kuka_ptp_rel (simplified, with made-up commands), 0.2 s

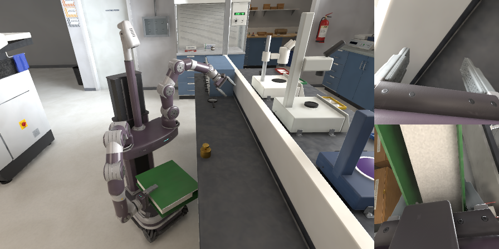R joints 35 77 39 65 -130 -88 -88, 298 -147 592, -8 100 -3, 4 4 100, 72. L joints 82 -7 29 88 44 39 50, 227 634 1015, 52 50 -69, -15 -74 -66, 94. Torso joints 514. Camera 1099 -621 1536, -64 60 -48, 69 72 -2

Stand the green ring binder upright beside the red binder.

R: PTP_REL {A1 -8.83, A2 2.39, A3 0.27, A4 -1.24, A5 6.64, A6 0.29, A7 -0.66}
R: GRIP(61.8)
L: PTP_REL {A1 0.00, A2 -0.06, A3 0.00, A4 0.04, A5 0.00, A6 0.01, A7 0.00}
